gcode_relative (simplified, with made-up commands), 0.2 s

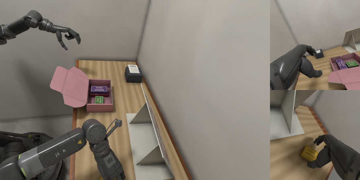R 502 -453 71, 0 0 -100, 40 -92 0, 74, tips 15 2 125, 24 91 125, 7 91 126, -10 40 66, -21 39 60. L 438 237 280, 44 -38 -81, -88 -1 -47, 67, tips 15 -6 124, 24 -87 125, 6 -88 126, -10 -40 66, -22 -39 59. Base. Camera 391 -644 716, 41 64 -65, 91 -38 19

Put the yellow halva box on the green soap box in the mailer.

T1 G91 G1 X-1.0 Y-0.5 Z-19.3 A0.2 B-0.2 C0.0 S57.0
T1 M100 (thumb) 0.1 2.1 0.0
T1 M100 (index) 0.0 -0.9 0.0
T1 M100 (middle) 0.0 -1.1 0.0
T2 G91 G1 X0.0 Y0.0 Z0.0 A0.0 B0.0 C0.0 S67.3
